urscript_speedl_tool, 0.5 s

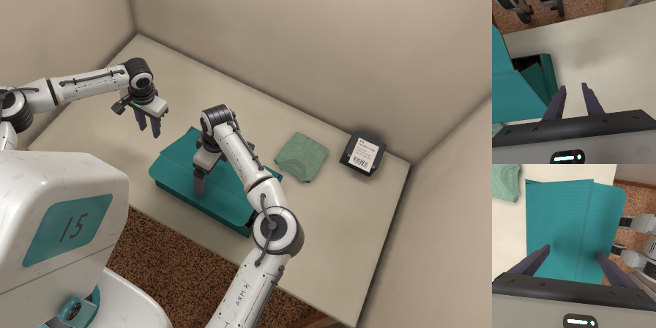R 8 980 486, -2 100 -3, -48 -4 -87, 120. L -189 1032 656, 0 100 0, -87 1 49, 40. Base. Camera 1179, 9 88 47, 99 -11 0

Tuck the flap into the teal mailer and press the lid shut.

speedl(in_tool([-0.001, 0.014, 0.000, 0.00, 0.00, 0.00]), a=5) # right
rq_move(16) # right
speedl(in_tool([0.000, 0.000, 0.000, 0.00, 0.00, 0.00]), a=5) # left
rq_move(175) # left
set_base([0.010, 0.000, 0.000])
